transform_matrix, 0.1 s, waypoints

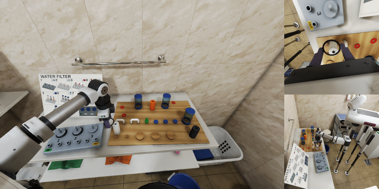R 537 330 941, -1 0 -100, 88 48 -1, 56. Base. Head 20 39. Camera 250 29 1433, 73 27 -63, 34 -94 0
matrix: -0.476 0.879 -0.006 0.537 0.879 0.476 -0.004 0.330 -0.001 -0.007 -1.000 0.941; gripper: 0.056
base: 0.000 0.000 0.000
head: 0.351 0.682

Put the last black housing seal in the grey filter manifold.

matrix: -0.476 0.879 -0.005 0.528 0.879 0.476 0.000 0.363 0.002 -0.004 -1.000 0.938; gripper: 0.049
